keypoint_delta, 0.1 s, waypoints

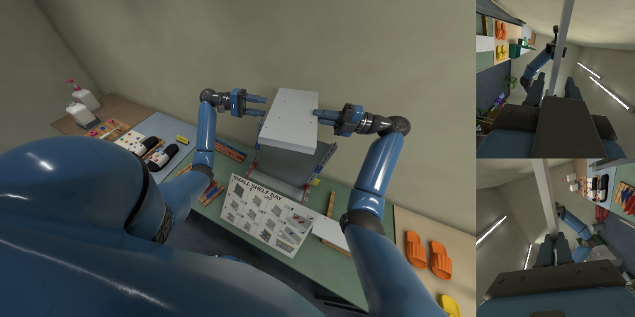R 268 339 454, -94 5 35, 2 100 -9, 12. L 92 347 516, 94 -5 -34, -2 -100 9, 42. Base. Camera 926, 0 79 62, 100 0 0

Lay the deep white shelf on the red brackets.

R499500499502511500501488502 L531501487500497500502497500 B500500500
